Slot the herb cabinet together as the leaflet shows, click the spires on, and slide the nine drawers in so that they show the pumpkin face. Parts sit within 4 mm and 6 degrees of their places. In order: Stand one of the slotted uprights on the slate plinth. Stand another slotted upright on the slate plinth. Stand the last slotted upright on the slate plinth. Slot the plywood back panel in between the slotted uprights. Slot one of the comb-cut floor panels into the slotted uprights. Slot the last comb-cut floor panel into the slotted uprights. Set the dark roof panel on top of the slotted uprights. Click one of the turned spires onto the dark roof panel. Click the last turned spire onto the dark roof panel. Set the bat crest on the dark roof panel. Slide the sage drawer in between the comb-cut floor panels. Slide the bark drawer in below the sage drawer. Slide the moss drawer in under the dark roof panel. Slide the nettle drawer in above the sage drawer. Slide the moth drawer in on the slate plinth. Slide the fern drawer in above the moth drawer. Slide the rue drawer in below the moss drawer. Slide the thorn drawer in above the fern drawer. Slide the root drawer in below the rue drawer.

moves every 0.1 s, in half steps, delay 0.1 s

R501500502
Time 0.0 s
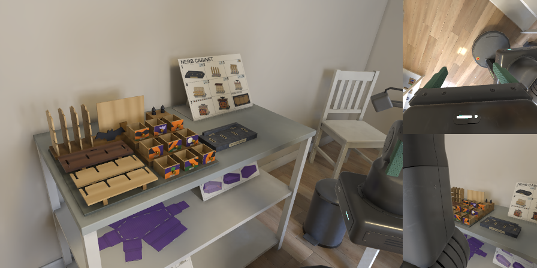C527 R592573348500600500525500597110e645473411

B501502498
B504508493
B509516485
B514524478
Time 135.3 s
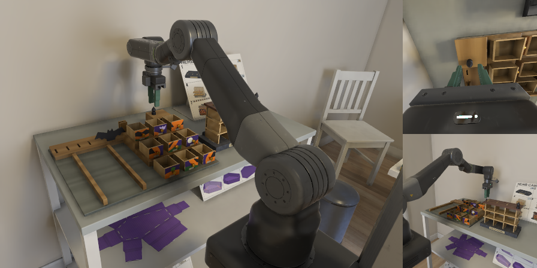C527 R457610524500600500562500421036e496529442

R499544497
R499528497
R501514498
hold
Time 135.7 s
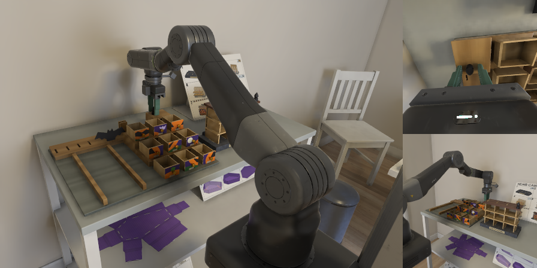C527 R456618524500600500562500421036e495532444

hold
R501496498500498500463
hold
hold
hold
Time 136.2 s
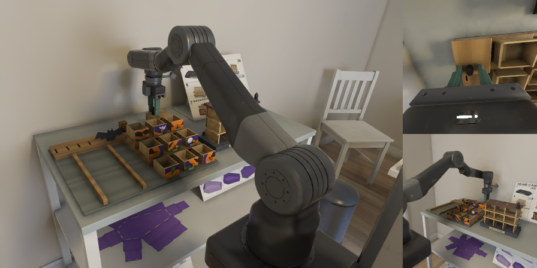C527 R456618524500600500562500422036e495532444

hold
hold
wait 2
R501474498
R502450496
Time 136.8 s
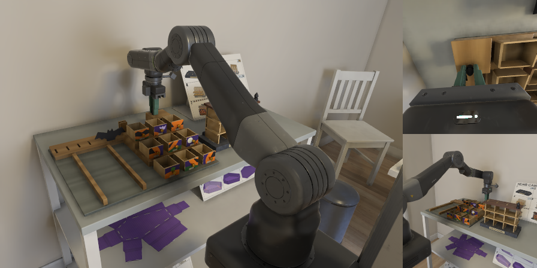C527 R456618524500600500562500422016e495532444

R511436492
R523440485
R541450476
R557464466
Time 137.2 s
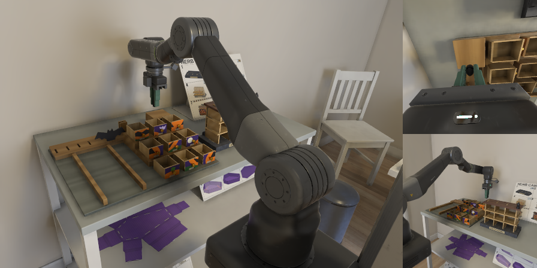C527 R459607523500600500562500422016e497525441

R573470456
R582468452
R588468450
R589468448
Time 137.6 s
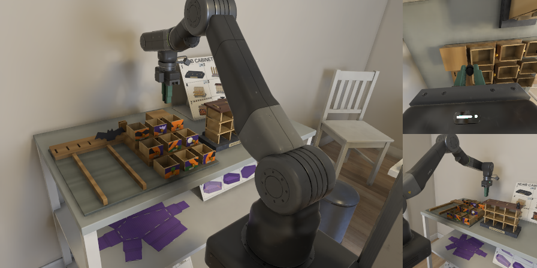C527 R473600515500600500562501422016e507510434

R587468447
R587468447500498500500
R586468449
R588470450
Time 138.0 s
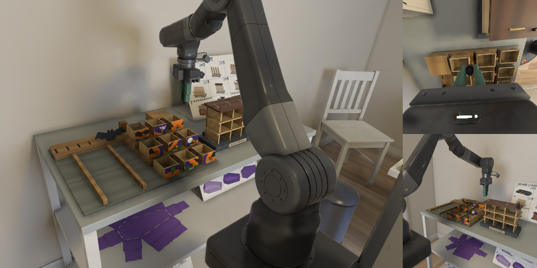C527 R492593504499600500563501422016e519496424

R590474454
R590478458
R586486467
R574496477
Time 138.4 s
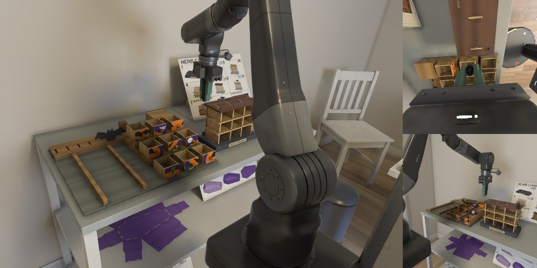C527 R511588494499600501563501422016e530486414

R552502486
R531504491
R516510495
R508514497
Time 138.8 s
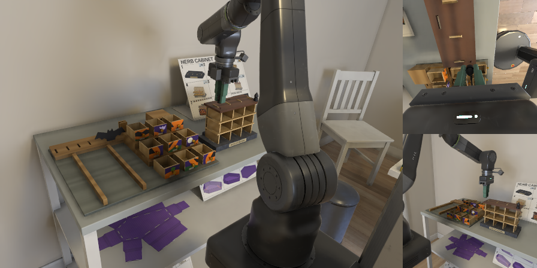C527 R523588491499600500563501422016e535484411

R504512497
hold
hold
hold
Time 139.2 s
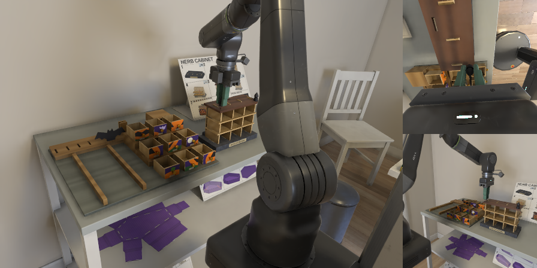C527 R524591491500600500563500422016e535484412

hold
hold
R499498497
hold
R499498497
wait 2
R501504498
R503510499501500498500
R503514499
R501512498
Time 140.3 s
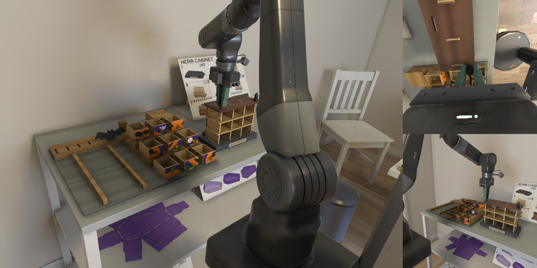C527 R524592491500600500563500422016e535485412

R499512497
R499514497
R501514498
R501518498
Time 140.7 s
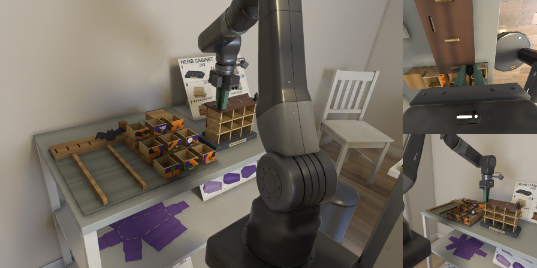C527 R524594491500600501563500422016e534485414

R501524498
R499528497
hold
hold
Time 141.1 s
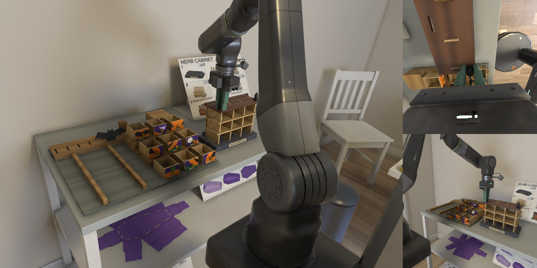C527 R524595491500600501563501422017e534486414

hold
R499512497
R499502497
R501492498
R501486498
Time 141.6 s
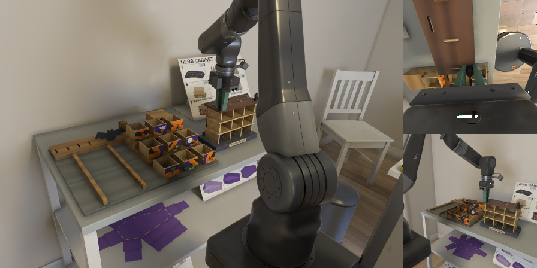C527 R524595491500600501563500422016e534486414

R501486498
hold
hold
hold
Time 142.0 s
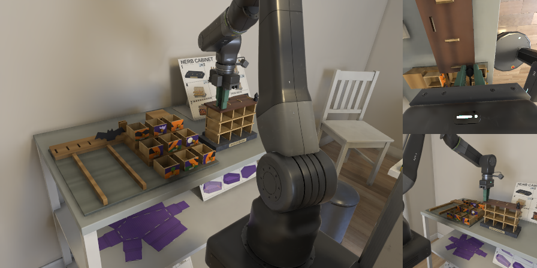C527 R524593491500600500563500422016e534485413

R499492497
R499488497
R501490498
R501496498
hold
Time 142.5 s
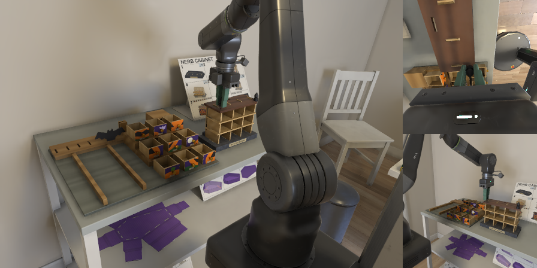C527 R524592491500600500563500422016e535485413

hold
R501504498
R501510498
R501512498
R501508498
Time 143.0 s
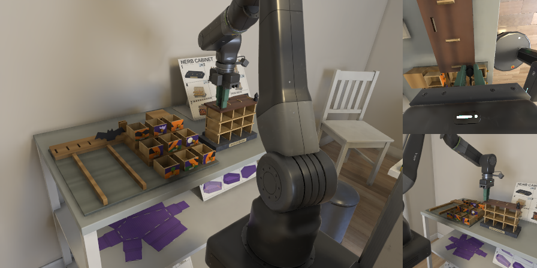C527 R524593491500600500563500422016e534485413

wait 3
R502500496500500500510
R502500496500500500509
hold
R499498497
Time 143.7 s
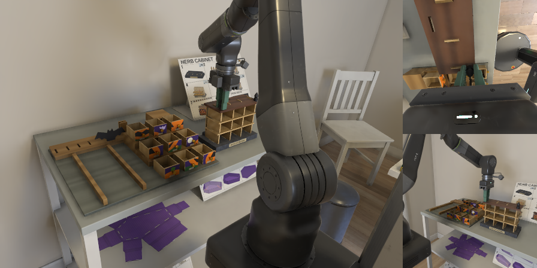C527 R524594491500600500563500422016e534485414

hold
hold
R499492497
R499482497
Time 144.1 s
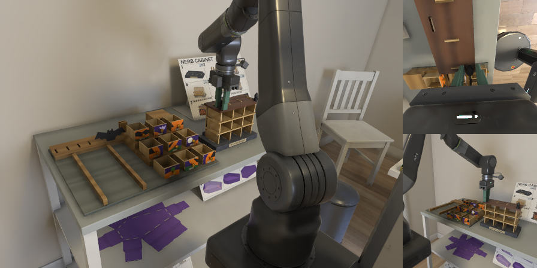C527 R524594491500600500563500422025e534485414

R500474496
R500470496
R499476497
hold
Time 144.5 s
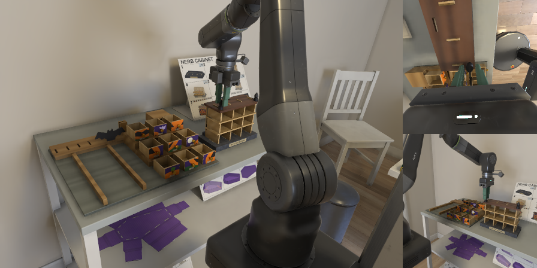C527 R524590491500600500563500422025e535484412

R499498497
hold
hold
R501498498500502500474
hold
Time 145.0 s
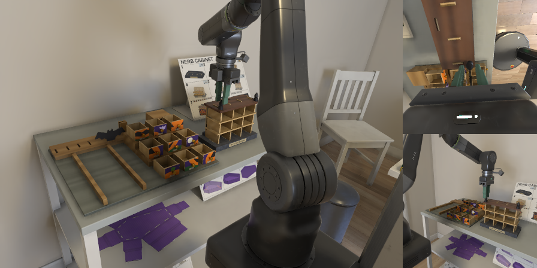C527 R523589491500600500563500422025e535484411

R501500498500500500500
hold
hold
R500506496
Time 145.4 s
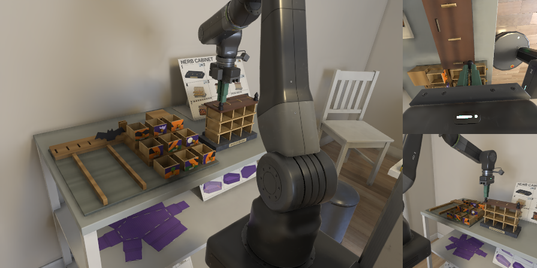C527 R524587491500600501563500422002e535484411

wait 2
R499518497
R499522497
R499526497
R498528499497502501500
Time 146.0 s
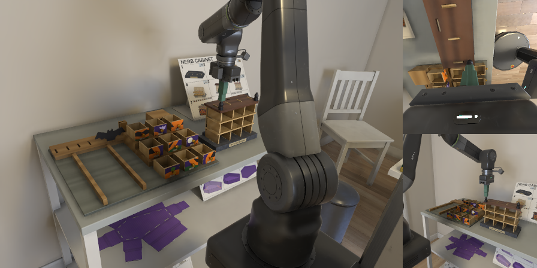C527 R524587491500600501563501422000e535484410

R498530499
hold
hold
R498520499
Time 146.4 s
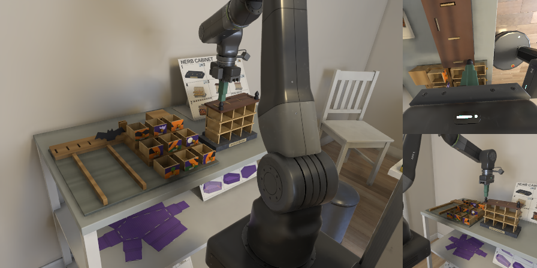C527 R524587491500600501562501422000e535484411

R499512497
R499504497
R501498498
R500496500
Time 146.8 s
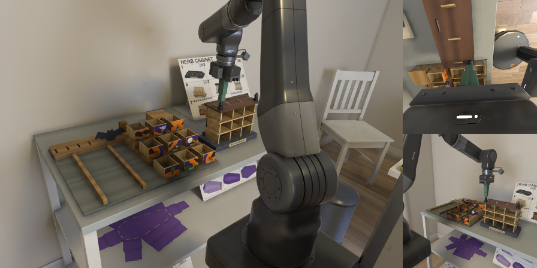C527 R523587491500600500562500421000e535484410

R501494498500500500526
hold
hold
R499498497
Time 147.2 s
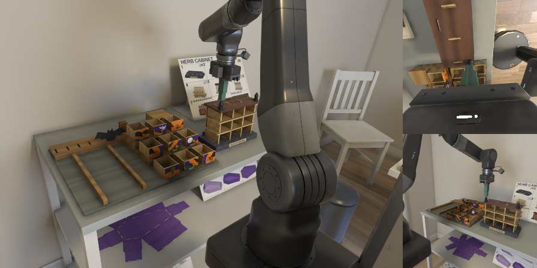C527 R523586491500600500562500422000e535484410

hold
hold
hold
hold
R501514498
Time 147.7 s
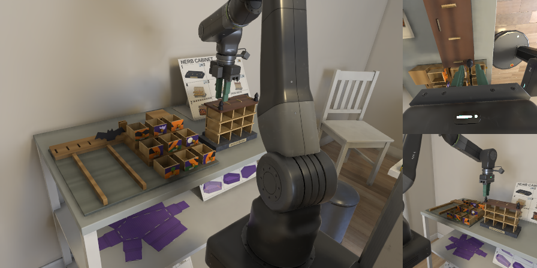C527 R523586491500600500562500421026e535484410

R501528498
R501534498
R501530498
R501520498
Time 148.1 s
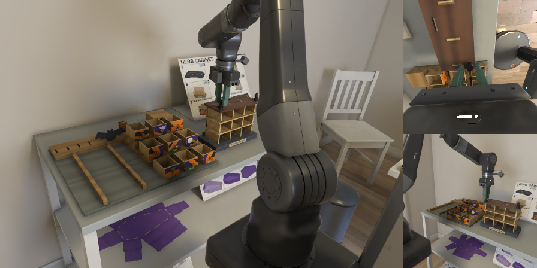C527 R523592491500600500562500422026e535485412

R502508496
R500502496
R499500497
hold
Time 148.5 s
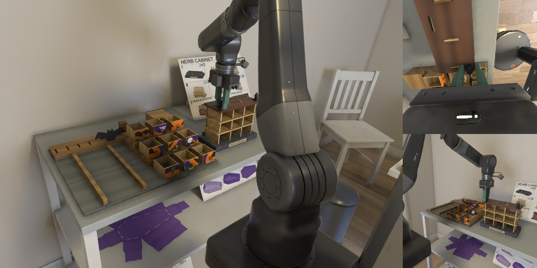C527 R523594491500600500562500421026e534485413

R501498498502500501474
hold
hold
hold
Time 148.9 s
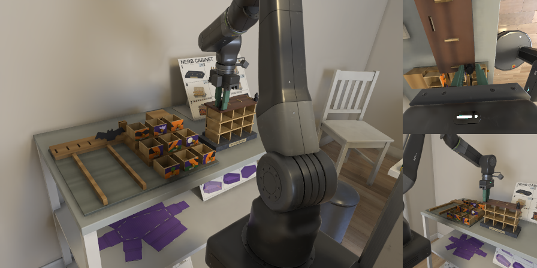C527 R523594491500600500562501422026e534485413

hold
hold
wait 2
R501494498
R501490498
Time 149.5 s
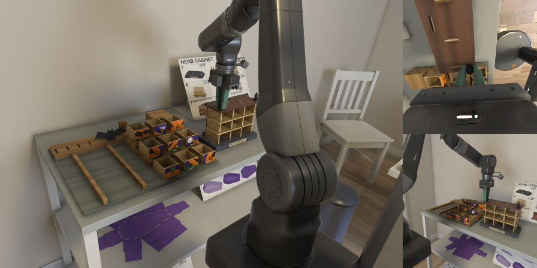C527 R523594491500600500562501421016e534485413

hold
hold
hold
R499502497
R499506497501500498517
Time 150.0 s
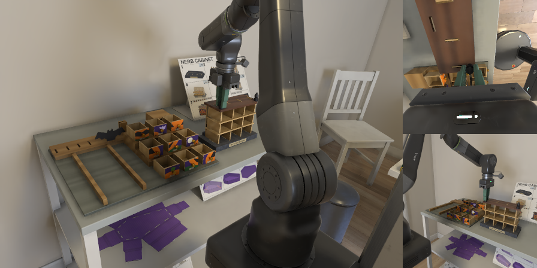C527 R523593491499600500562500421016e535485413

hold
hold
hold
hold
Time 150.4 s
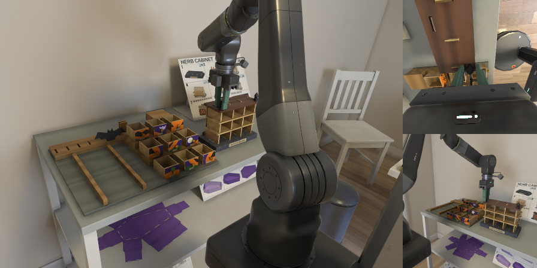C527 R523594491500600500562500421034e534485413

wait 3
R502474496
R501450498
R496442498
R490454497500500500494
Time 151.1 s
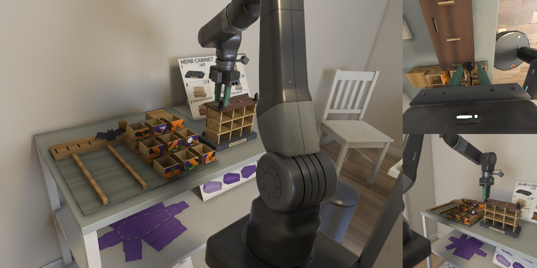C527 R523589491500600500562500421033e535484411

R476472499
R459490497
R434504498
R414510497
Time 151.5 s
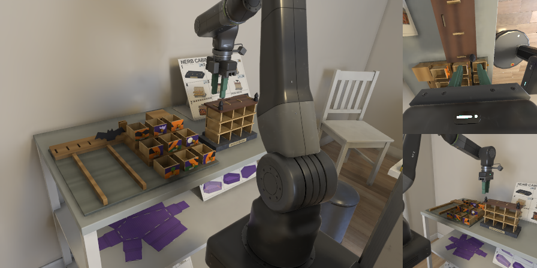C527 R518582491500600500562500421033e534483409

R401514497
R394516498
R391516499
R391516499
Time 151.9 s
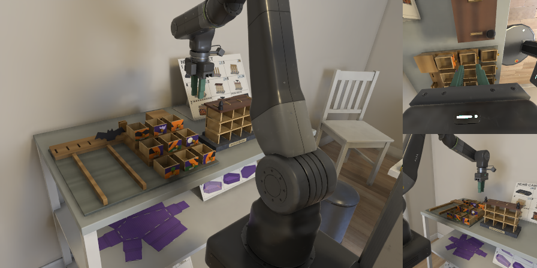C527 R498585491501600500562500421027e525487412

R392514497
R390514496
R390518496
R393522495
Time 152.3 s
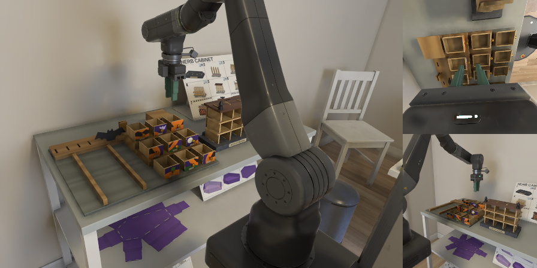C527 R474589491501600500562500421027e513493415

R395528490
R399536483
R402544478
R406550473
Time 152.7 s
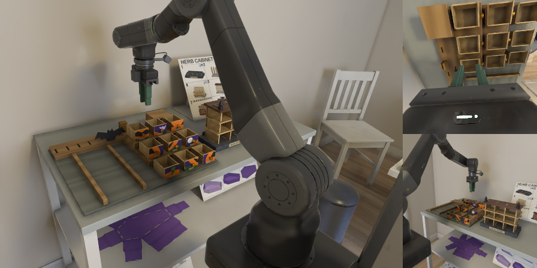C527 R452595489501600500562500421027e499502418

R411554469
R418556468
R434548471
R453536478
